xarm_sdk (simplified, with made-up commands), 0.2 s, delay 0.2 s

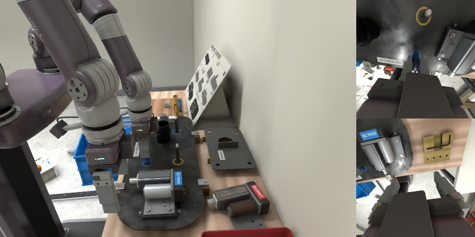R 376 -334 146, 0 -1 -100, 1 -100 1, 94. L 398 -86 48, -1 0 -100, 1 -100 0, 19. Base. Camera 511 -698 497, -1 88 -48, 100 -2 -5
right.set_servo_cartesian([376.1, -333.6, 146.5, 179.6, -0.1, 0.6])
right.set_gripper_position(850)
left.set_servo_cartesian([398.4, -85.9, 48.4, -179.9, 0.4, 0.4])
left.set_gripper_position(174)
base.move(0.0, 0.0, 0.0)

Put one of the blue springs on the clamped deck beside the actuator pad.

right.set_servo_cartesian([375.7, -333.4, 146.4, 179.5, 0.0, 0.5])
left.set_servo_cartesian([397.9, -85.1, 41.5, -180.0, 0.2, 0.4])
left.set_gripper_position(4)
base.move(0.1, -0.2, 0.0)
